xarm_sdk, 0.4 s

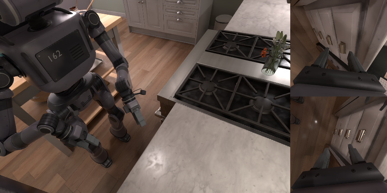R 376 -210 884, 37 24 -90, 76 47 44, 60. L 495 13 845, 61 -30 -73, 66 -30 68, 60. Camera 833 -293 1537, -45 50 -74, 83 55 -13
right.set_servo_cartesian([376.5, -209.6, 883.5, 153.7, -0.3, 122.1])
right.set_gripper_position(538)
left.set_servo_cartesian([495.1, 13.1, 845.0, 136.8, 0.8, 64.6])
left.set_gripper_position(541)

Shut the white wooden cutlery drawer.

finish()
